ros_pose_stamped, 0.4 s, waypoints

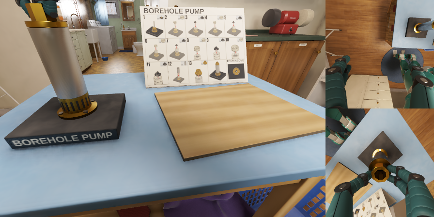R 499 148 233, 0 0 -100, 65 76 0, 29, tips 0 -23 145, 12 24 147, -12 21 146. L 342 509 492, 0 0 -100, 0 -100 0, 126, tips 0 75 145, 12 -74 147, -12 -74 147. Base. Head -8 31. Camera 190 -12 207, 85 -11 -52, -13 -99 0
right_pose: {position: {x: 0.4988, y: 0.1479, z: 0.2332}, orientation: {x: -0.347, y: -0.938, z: 0.000, w: 0.002}}
right_gripper: {position: 0.0287}
right_thumb: {thumb_x: 0.0000, thumb_y: -0.0230, thumb_z: 0.1450}
right_index: {index_x: 0.0115, index_y: 0.0243, index_z: 0.1468}
right_middle: {middle_x: -0.0115, middle_y: 0.0212, middle_z: 0.1460}
left_pose: {position: {x: 0.3419, y: 0.5087, z: 0.4919}, orientation: {x: 1.000, y: 0.001, z: -0.001, w: 0.002}}
left_gripper: {position: 0.1261}
left_thumb: {thumb_x: 0.0000, thumb_y: 0.0751, thumb_z: 0.1454}
left_index: {index_x: 0.0115, index_y: -0.0741, index_z: 0.1465}
left_middle: {middle_x: -0.0115, middle_y: -0.0741, middle_z: 0.1465}
base: {forward: 0.0000, left: 0.0000, turn_left: 0.000}
head: {pan: -0.133, tilt: 0.543}

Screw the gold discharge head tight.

right_pose: {position: {x: 0.4948, y: 0.1484, z: 0.2332}, orientation: {x: -0.729, y: -0.684, z: 0.001, w: 0.004}}
right_gripper: {position: 0.0145}
right_thumb: {thumb_x: 0.0000, thumb_y: -0.0020, thumb_z: 0.1371}
right_index: {index_x: 0.0115, index_y: 0.0068, index_z: 0.1419}
right_middle: {middle_x: -0.0115, middle_y: 0.0070, middle_z: 0.1410}
left_pose: {position: {x: 0.3425, y: 0.5078, z: 0.4921}, orientation: {x: 1.000, y: 0.000, z: 0.000, w: 0.000}}
base: {forward: 0.0002, left: 0.0001, turn_left: 0.001}
